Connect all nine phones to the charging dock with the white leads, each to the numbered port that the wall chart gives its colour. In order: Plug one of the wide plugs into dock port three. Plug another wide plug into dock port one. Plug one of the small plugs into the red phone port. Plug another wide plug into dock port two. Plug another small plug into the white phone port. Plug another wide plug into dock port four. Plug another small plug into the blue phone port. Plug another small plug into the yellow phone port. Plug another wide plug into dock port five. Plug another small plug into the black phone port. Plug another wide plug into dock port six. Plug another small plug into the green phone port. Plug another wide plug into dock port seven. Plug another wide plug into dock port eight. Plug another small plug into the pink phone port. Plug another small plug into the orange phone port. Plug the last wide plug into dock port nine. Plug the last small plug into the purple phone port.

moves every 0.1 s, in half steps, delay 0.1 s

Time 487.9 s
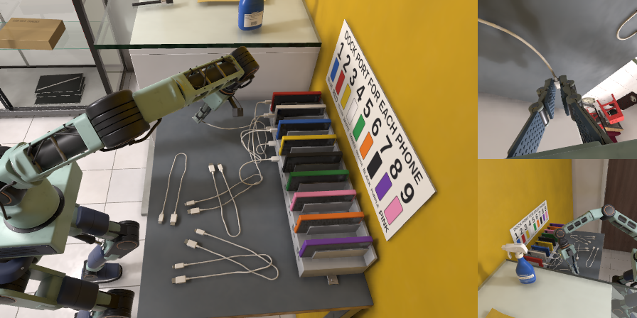C552 R477686436458588523441493419011e447613359

R535486467488554510500
R535486467489552512500
R536488468491552515500
R535488470491550518500
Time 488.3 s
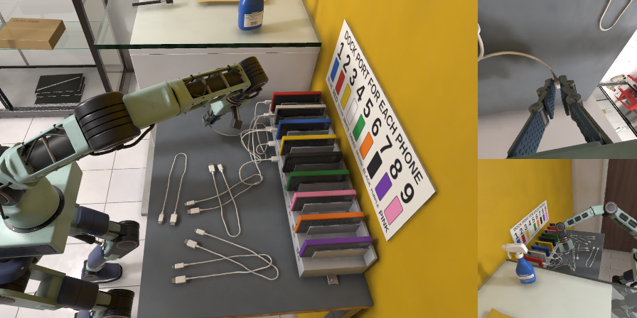C552 R485683429461586532415481450011e444610353

R535488470492550519500
R535488470494550521500e501506473
R533488468496550524500
R533490468497550525500
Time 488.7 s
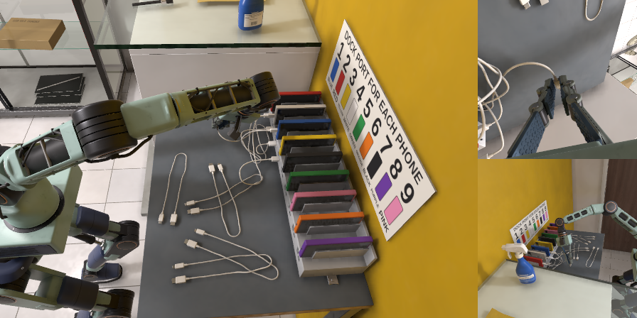C552 R493680422463582543407465487011e444610348

R532490469500550526500
R533490471503548526500
R533490468506546526500
R532490469507546528500
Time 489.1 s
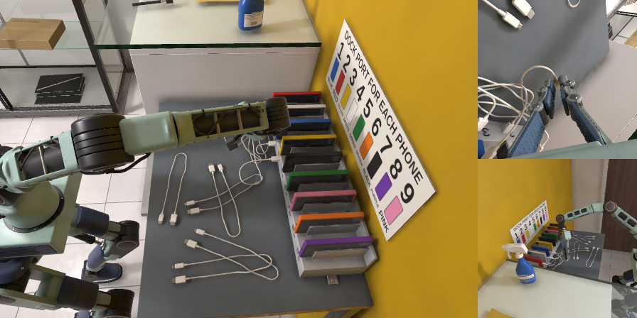C552 R500678415466575557418447520011e444612342

R529490469510548528500
R527492470513546526500
R527492470516546526500
R527492470519544526500
